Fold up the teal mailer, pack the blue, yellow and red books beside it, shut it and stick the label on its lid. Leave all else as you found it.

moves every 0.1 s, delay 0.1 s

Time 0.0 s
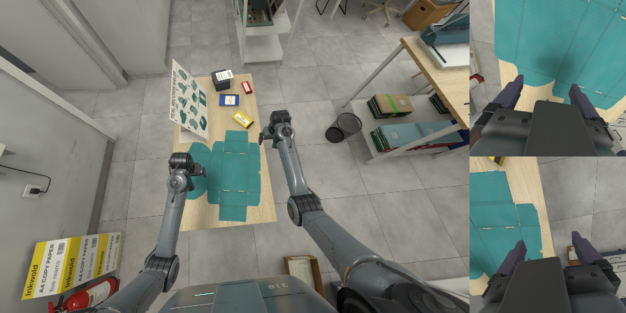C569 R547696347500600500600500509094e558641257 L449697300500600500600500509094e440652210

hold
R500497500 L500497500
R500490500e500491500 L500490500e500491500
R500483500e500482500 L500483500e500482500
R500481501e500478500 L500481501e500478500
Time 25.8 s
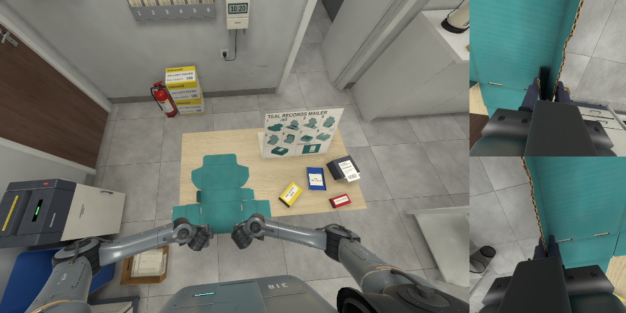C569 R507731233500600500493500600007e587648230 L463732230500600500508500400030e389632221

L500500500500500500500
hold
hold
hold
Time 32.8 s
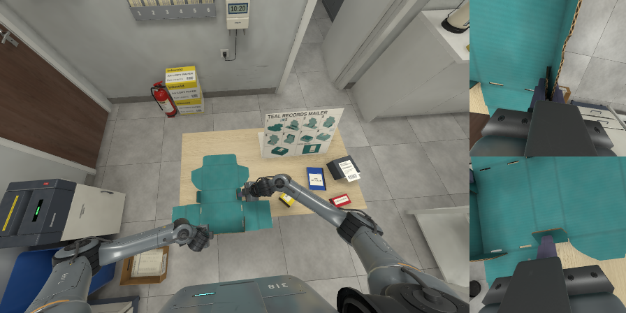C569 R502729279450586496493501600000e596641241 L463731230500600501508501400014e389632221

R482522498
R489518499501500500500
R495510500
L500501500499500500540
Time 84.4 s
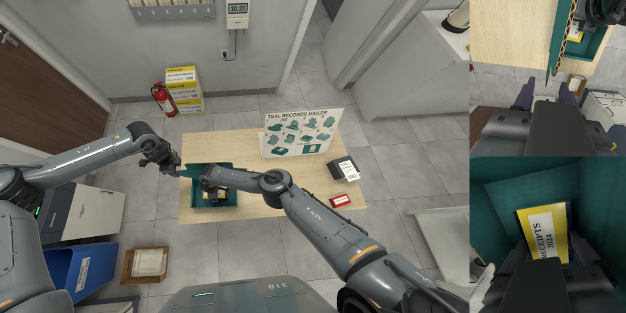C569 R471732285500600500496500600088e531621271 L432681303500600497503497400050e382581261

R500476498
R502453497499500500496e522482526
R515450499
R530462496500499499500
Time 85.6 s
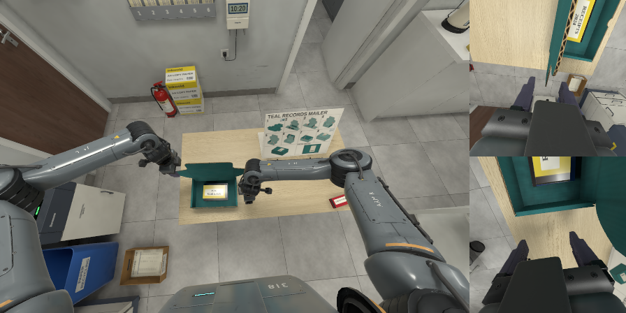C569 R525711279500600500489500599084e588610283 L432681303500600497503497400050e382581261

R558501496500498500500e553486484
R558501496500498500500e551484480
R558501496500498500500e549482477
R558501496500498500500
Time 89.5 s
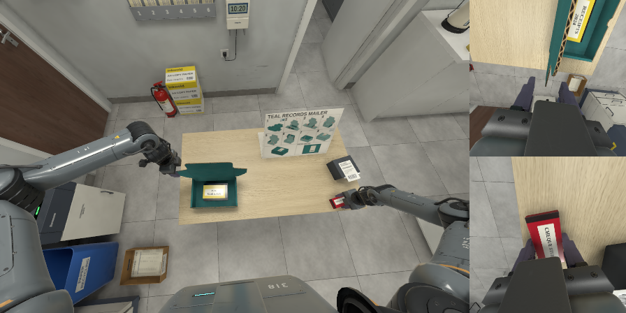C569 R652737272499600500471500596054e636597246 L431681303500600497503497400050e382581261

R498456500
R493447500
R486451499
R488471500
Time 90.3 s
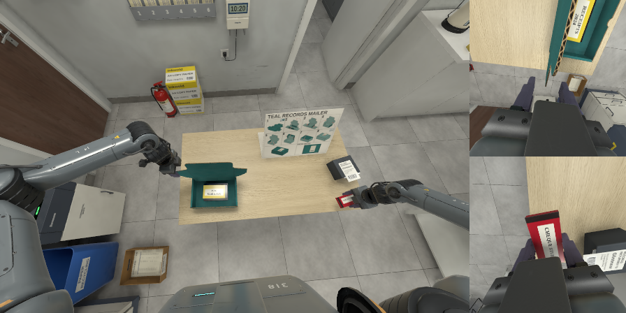C569 R648714272499600500471500596054e645580233 L432681303500600497503497400050e382581261

R452499503500502500500
R442500505500502500500
R443499505500502500500
R444499504500502500500e494506517
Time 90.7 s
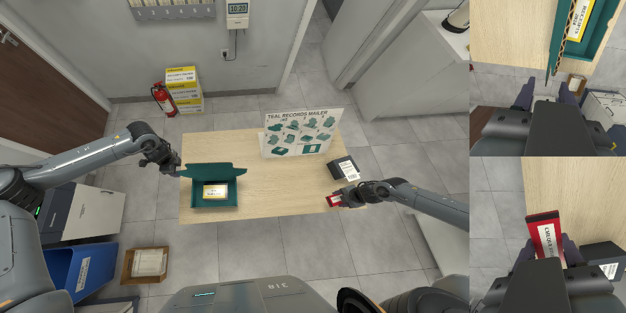C569 R628714273500600500473500596054e644581236 L431681303500600497503497400050e382581261

R444499504500503500500e491509522
R444499505e489509525
R444499504500502500500e487513525
R444499504500503500500e484515527
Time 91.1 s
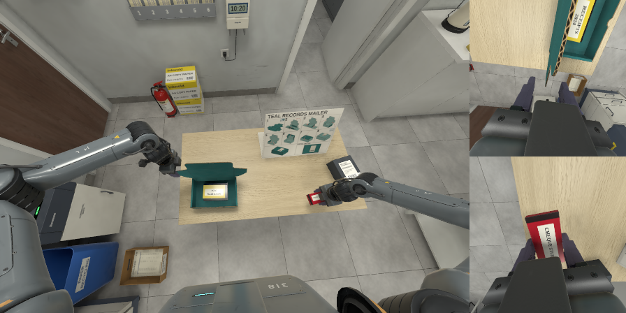C569 R603713275500600500476500597054e639585247 L432681303500600497503497400050e382581261

R444500503
R444499504500502500500
R444499504500503500500
R444499504
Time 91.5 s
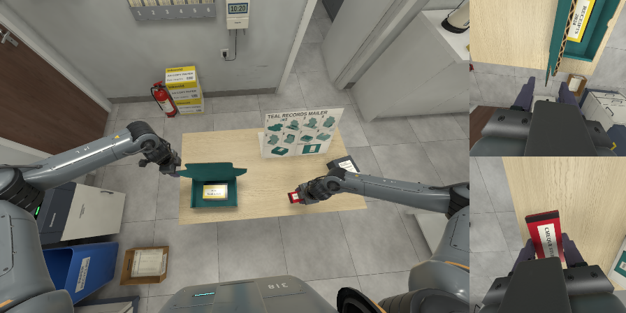C569 R578713277500600500481500598054e630593260 L432681303500600497503497400050e382581261

R444499504499502500500e465517533
R444499504499503500500e461517532
R444499505500503500500e459517529
R444500504e457518525
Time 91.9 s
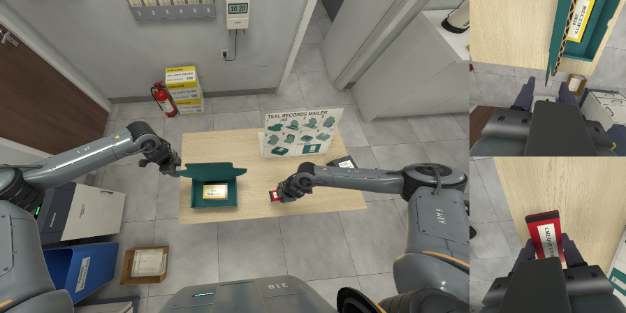C569 R554712279500600500485500599054e613601273 L432681303500600497503497400050e382581261

R444499504500502500500e455516522
R444499504500503500500e452514520
R444499504e450513517
R445499504500502500500e450512513
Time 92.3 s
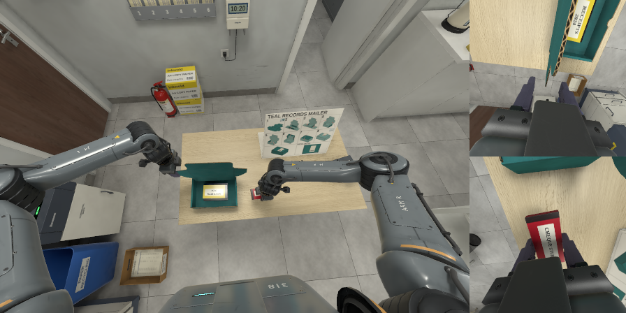C569 R529712280500600500488500599054e592608282 L432681303500600497503497400050e382581261

R444499504500503500500e449510510
R444499504
R444499504501502500500
R445499504501503500500
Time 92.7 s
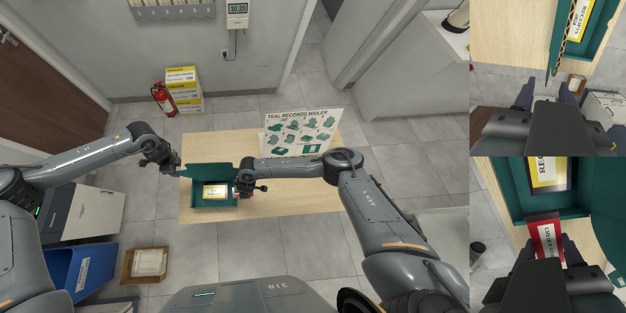C569 R504712282500600500491500600054e568612285 L432681303500600497503497400050e382581261

R444499503500503500500
R444500504500502501500
R448504504500502500500
R463522503e455505484
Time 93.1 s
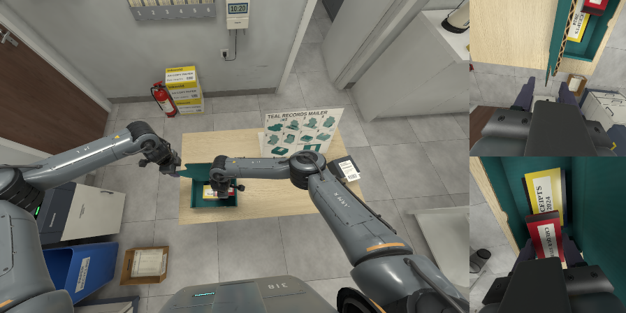C569 R480712284500600500495500600054e544614282 L431681303500600497503497400050e382581261

R479539501501501501500e467511481
R493539501
R500528501501500501515
R502514501
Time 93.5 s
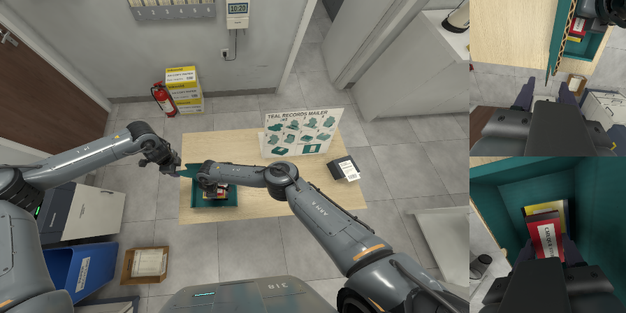C569 R471726284500600500497500600054e533619274 L432681303500600497503497400050e382581261

R501504501500500500500
hold
hold
hold
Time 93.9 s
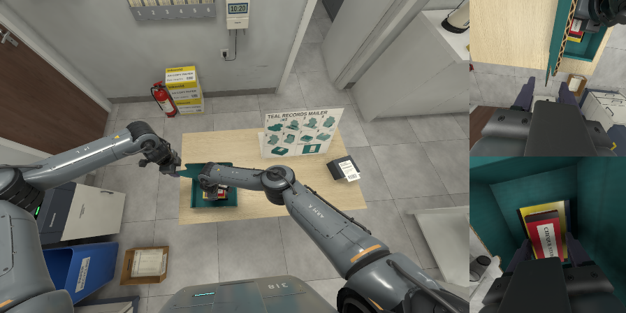C569 R471729284500600500497500600069e533619274 L432681303500600497503497400050e382581261

hold
hold
R500476498
R504454497500500500481
R520455499
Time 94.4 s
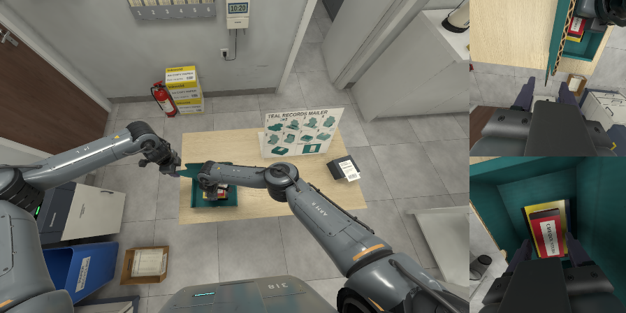C569 R472718284499600500497500600069e538616278 L431681303500600497503497400050e382581261

R537468497
R549479495
R554487496e555492512
R556490498499500501500
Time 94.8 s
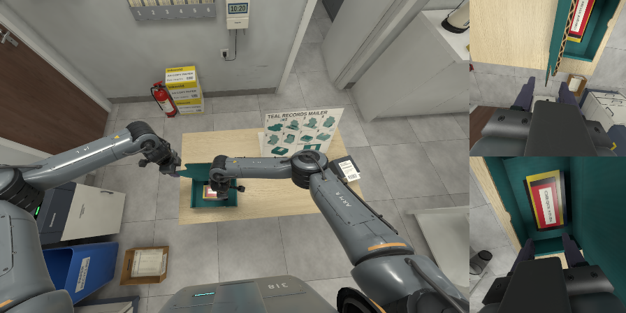C569 R491708282499600500497500600050e560612285 L432681303500600497503497400050e382581261

R555490500499500504500
R547489506498500512500
R539487512498500521500
R532486516498501526500
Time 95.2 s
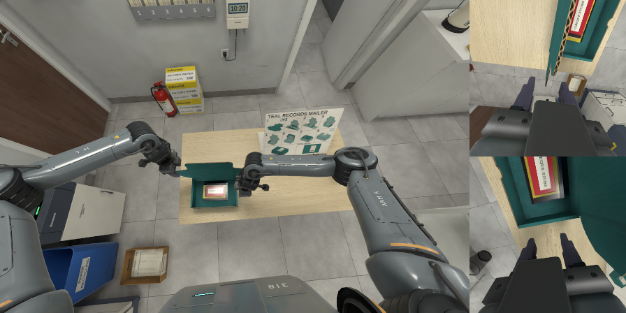C569 R514702286477597498497501600050e594608281 L432681303501600497503497400050e382581261

R525486518497501528500
R520485522497500529500e557485465
R518483525498500529500e541487470
R505481534499501525500e519494485
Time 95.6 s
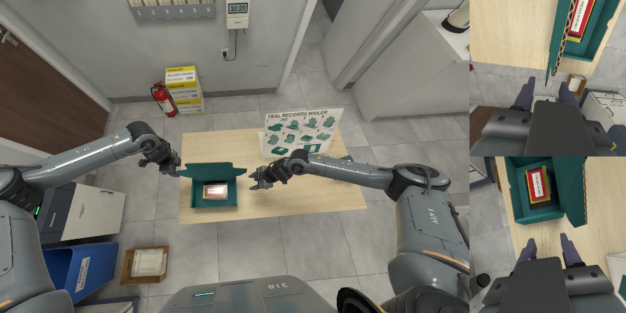C569 R522695295440580495497504600050e619602267 L432681303501600497503497400050e382581261

R491482540499501519500
R488487529500500511500
R496495511
hold
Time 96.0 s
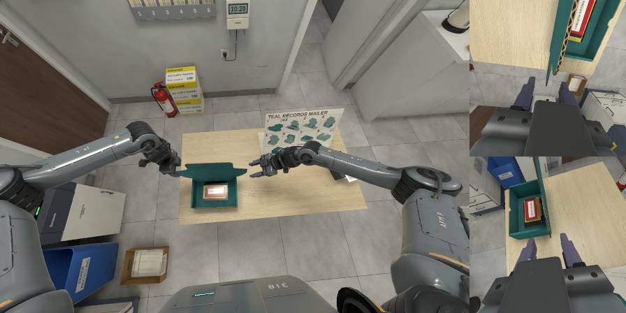C569 R519690305429571495496503600050e619602268 L431681303500600497503497400050e382581261

hold
R489510501 L499515500
R480519501500499500480 L498530499500499500480
R475523500 L497536496
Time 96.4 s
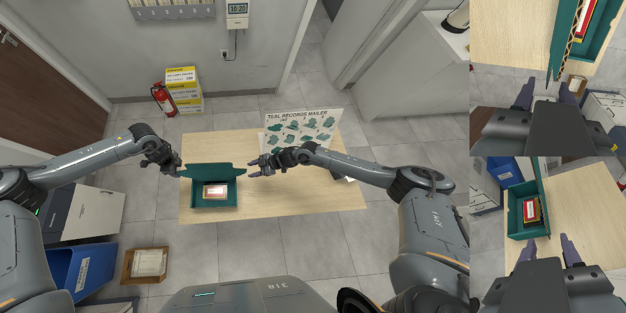C569 R515695305429571494496504600050e615605269 L431688303500600496504496400050e383584262

R478520501500499500460 L497532498500499500460
R487513500500499500460 L499520498500499500460
R497504500500500500460 L500506499501500500460
R501500500500500500467
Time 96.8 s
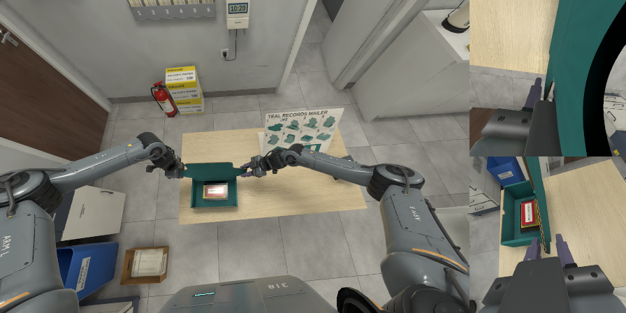C569 R509700306429570494495504600019e609610272 L431697302500600497505497400012e385589261

L500500500500500500500
hold
hold
hold
R500500499501503499500 L500500499500497500500e500497501
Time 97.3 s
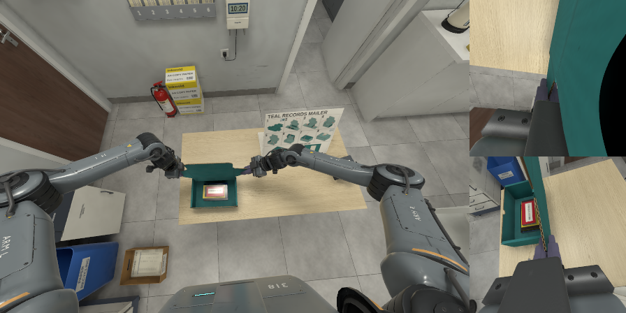C569 R509700305429570493494504600006e609609272 L430697302500600497505497400007e385589261

R499501494502515499500 L501500493501485500500
R498501487503528500500 L503500486503472501500
R497501482504534500500e521516466 L506500482504466500500
R495501483504536501500e511520469 L508501483503464500500
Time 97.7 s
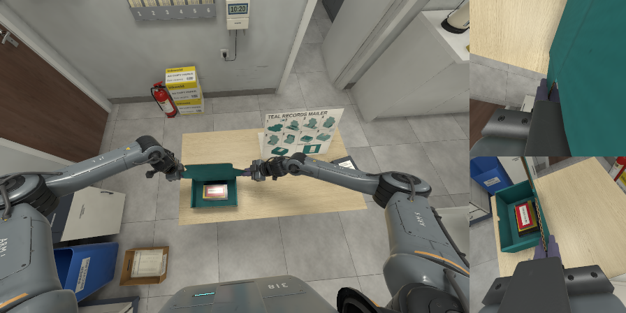C569 R509700302431571516523500597006e616614261 L431697298500600500533500406007e381590257

R492501485504536502500 L509501486503464499500
R490501487504535502500 L510501487503464499500
R488501488504535503500 L511501488503465498500e499507495
R487501489504535503500e460549463 L513501490504465498500
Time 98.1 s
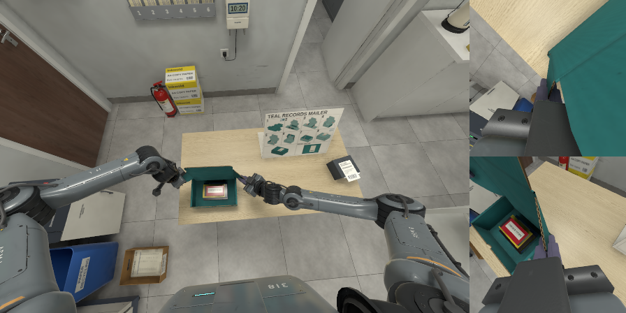C569 R506700296449568553570496571006e612628248 L435697292500600506577504437007e379594253

R487501491504535504500e446553454 L514502492504465497500
R488502491503534504500e433548458 L514502493504466496500
R487502493503534504500 L514502495504467496500
R487502494505534504500e417529462 L514503496506468496500
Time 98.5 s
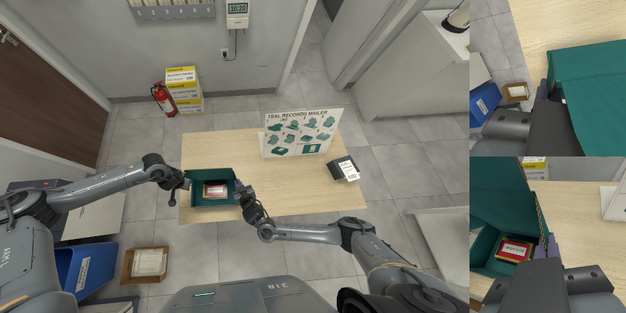C569 R501701293480562575596499527006e585648231 L440698288499599511599502485007e380598252

R492507491513523504500e438517456 L510508492514479496500
R498511486521509502500e466507459 L506513487522493498500
R502511487520501500500e482503470 L504513486521499500500e482513463
R500508492515500500500e485502480 L502510489515500500500e487511470
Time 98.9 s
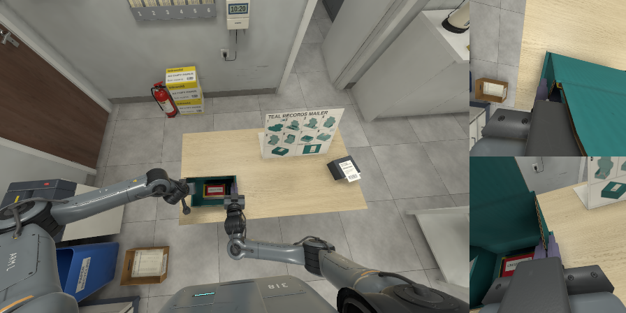C569 R499706288499540591600502500006e567653215 L444702284498593537599498510007e375604241

R498506496512500501500e485500486 L499508493511500500500
R499506496511500501500e483499487 L500508494510500500500
R500506495510500500500e483499489 L499508493510500501540
R500504496506500500500e489500494 L498505495506501501540
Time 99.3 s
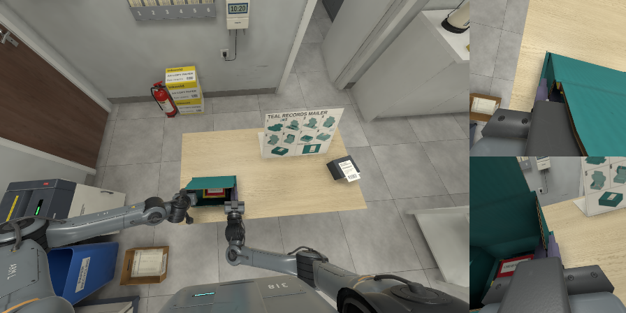C569 R499708286499525597600503500006e560653210 L444706281497585552599497510007e374606237

Re496500498 L498502498501501501540
L499500501500501500540
L500500500500500500533
hold
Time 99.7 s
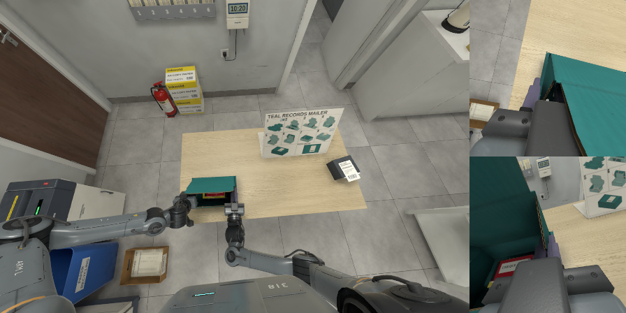C569 R499709286499523597600503501006e559653209 L444706281497585553599497510047e374606238

hold
hold
hold
hold
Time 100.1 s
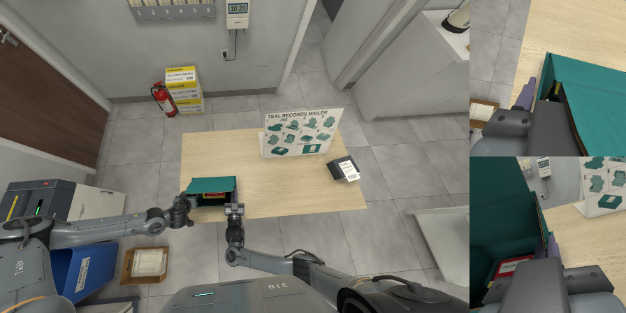C569 R499709286499523597600503501006e559653209 L444706281497585553599497510056e374606238

L500496497
L500478487500501500500
L499463479499505502500
R499500500 L493463485497518508500
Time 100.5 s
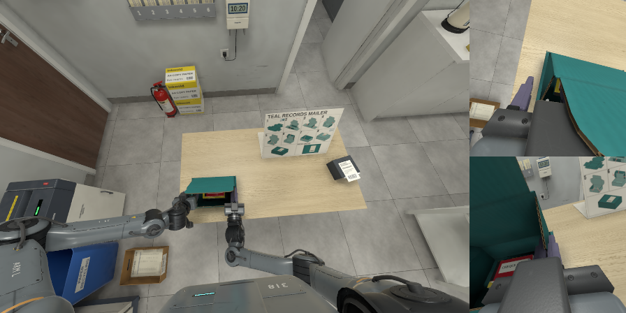C569 R499709286499523597600503501006e559653209 L444697275498585553600498507056e370601234

L489471496496531514500
L486479505495538518500e488471497
L485486508494539519500e494475505
L484488510493539518500e497478507
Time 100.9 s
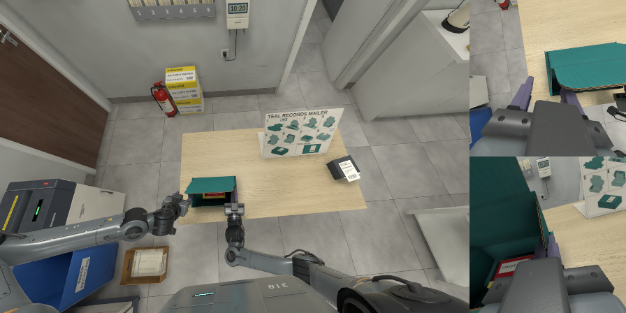C569 R499709286499523597600503500006e559653209 L439687276503589546587521455056e364589232

L483489509493539518500e498480508
L483489510494538518500e500481511
L485487511494538518500
L492483513494538518500
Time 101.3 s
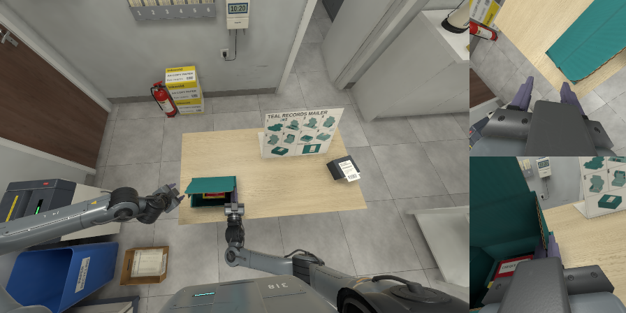C569 R499709286499523597600503500006e559653209 L432683280503593537547532417056e364581235

L503480515495533516500
L523479514497519510500
L541482512499507504500e535493555
L552491507
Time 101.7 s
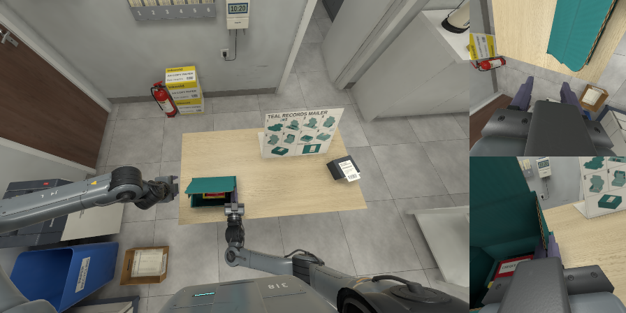C569 R499709286499523597600503500006e559653209 L438674285499595531505531405056e374577253

L554498503
L555501501
L550501501e555501540
L530501500e536495524
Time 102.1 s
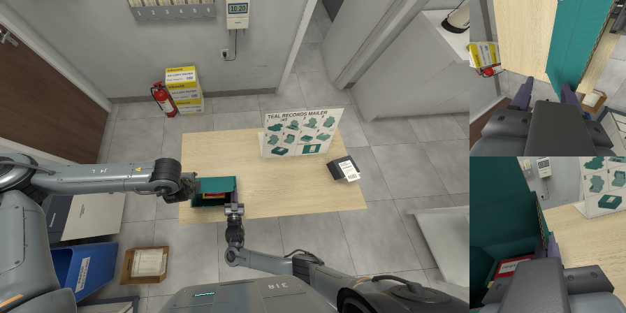C569 R499709286499523597600503501006e559653209 L461673287499595531504531405056e397579273

hold
hold
hold
L500509491497500500500
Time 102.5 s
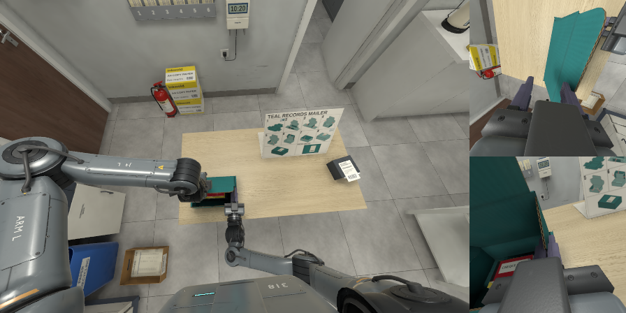C569 R499709286499523597600503500006e559653209 L466673287498595531505531405056e400578275

L501518482494500500500
L501526481492500499500
R500499501500500500500 L501531485491500499500
L500533494491500500500
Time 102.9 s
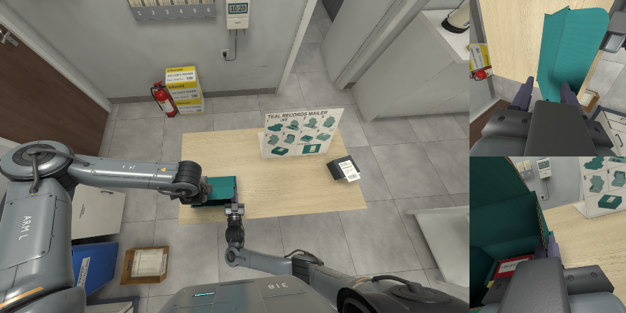C569 R499709286499522598600503501006e558653209 L466682281499598521505521402055e400585274

L500532501492500500497
L500528507
L500524511500500500476
L499518512510500500500e502509498
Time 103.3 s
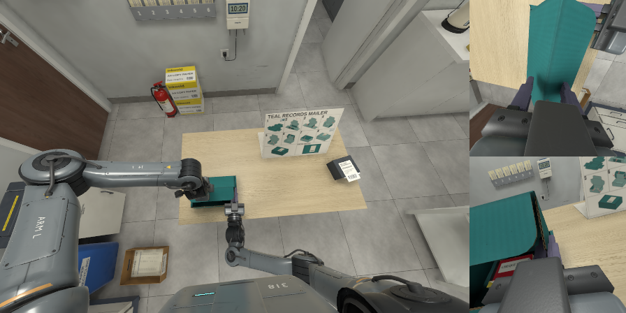C569 R499709286498522597600503501006e559653209 L466692283499599514505514401056e401590273

R500499500500500500534 L499511511519500500460e499509496
L499504511523500501460e500510496
L500503508522500501490e501511497
L500503503513500500491
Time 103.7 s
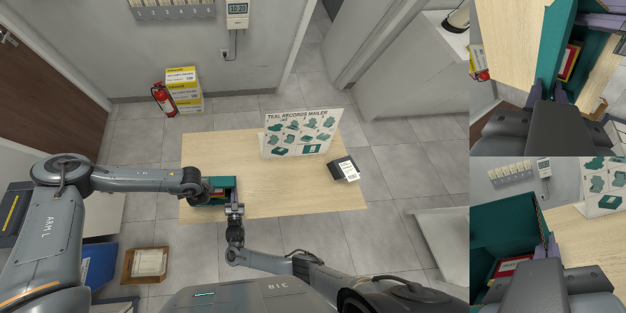C569 R498709286499522597600503501025e559653209 L466695288498590544504544410010e401594272

R501499495 L500505499505499500495
R503494475500499497500e507498475 L501508494506499500500
R506490456499497492490e515495454 L501513488511499500512
R517491460498492477500e529492454 L501520480512499500500
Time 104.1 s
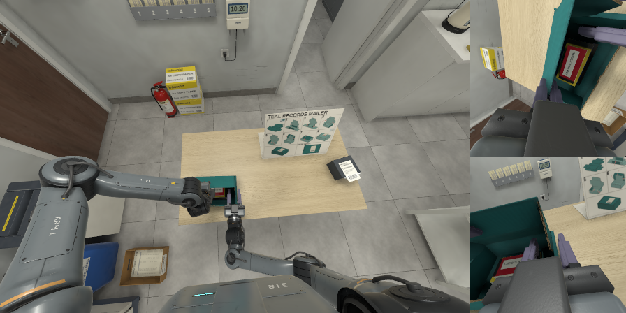C569 R499707279498523597600500502040e562652199 L466697287497584554504554416008e403597272

R528491479498486463500e540490464 L501524476510499500525
R533492493498484457500e544489477 L501526477504500500500
R531494495497484455500e543491493 L501529476498500500536
R530495497497484455500 L500526482
